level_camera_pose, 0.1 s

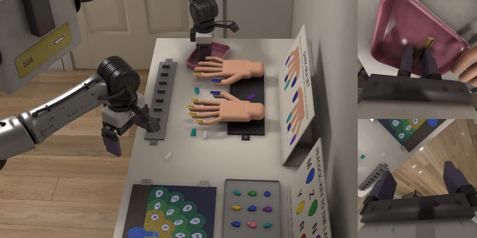R -178 957 1003, 0 100 0, -58 0 -81, 94. L 17 1207 1657, 0 100 0, -9 0 -100, 20. Base. Camera 1232, -4 67 74, 100 6 0
R456739501500600500442500419094 L504802664500600500491500400020 B500500500

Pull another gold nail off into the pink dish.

L504802664500600500491500400030
